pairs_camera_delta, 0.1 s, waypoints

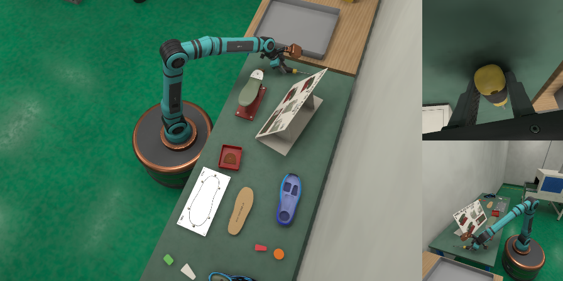R 443 -433 1902, 62 46 63, 26 -88 39, 34. Base. Camera 1588, -9 -43 -90

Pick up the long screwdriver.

position x=+0 y=+0 z=+0 grip=-6 | base forward=+0 left=+0 turn_left=+0.0
